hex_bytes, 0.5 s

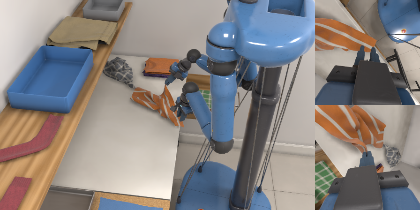R 78 1207 1757, -59 80 7, -80 -59 10, 2. L 145 1269 1529, -14 96 24, 49 27 -83, 20. Base. Camera 2083, 1 62 79, 100 -2 0

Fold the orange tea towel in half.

7968CB890800800800FFF78871D841800800800C9871D84F7FA
